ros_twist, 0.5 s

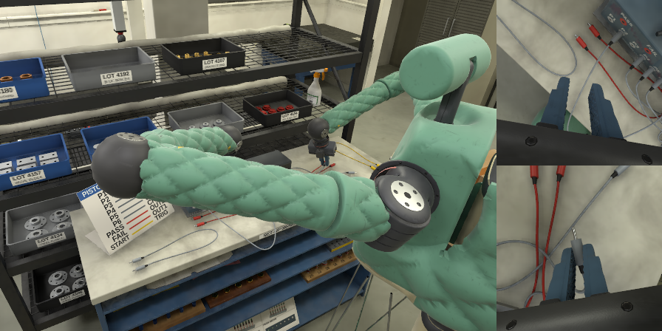R 495 -408 94, -10 -37 -92, -97 -17 18, 10. L 654 154 210, 26 5 -97, 18 -98 0, 23. Camera -21 901 957, 49 -68 -55, -80 -60 3

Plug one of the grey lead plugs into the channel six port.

right_twist: {linear: {x: 0.079, y: 0.181, z: -0.006}, angular: {x: -0.10, y: 0.18, z: 1.22}}
right_gripper: {position: 0.000}
left_twist: {linear: {x: 0.000, y: 0.002, z: 0.000}, angular: {x: 0.00, y: 0.00, z: 0.00}}
left_gripper: {position: 0.023}
